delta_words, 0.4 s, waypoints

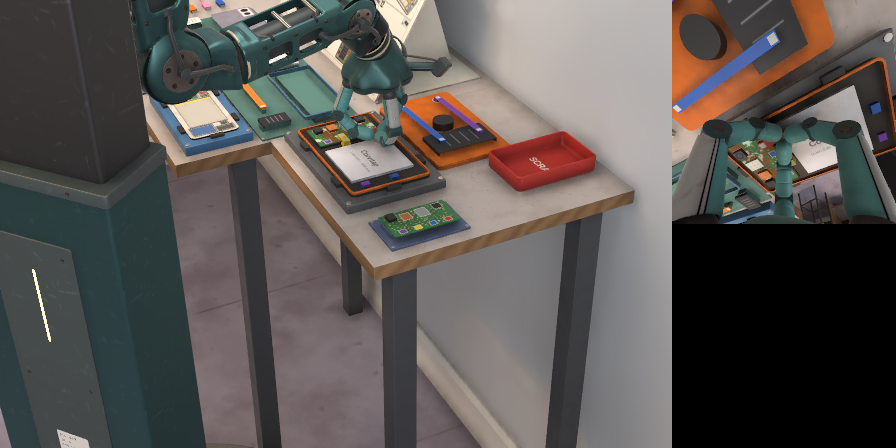R 30 815 1425, 0 100 0, -59 0 -81, 6, tips 0 -12 136, 8 5 136, -11 6 136. Base. Camera 836, -2 56 83, 100 4 0

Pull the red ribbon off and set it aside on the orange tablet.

R up 4 tipaway 0 close 6t500506495i492495495m509494493 B500500500
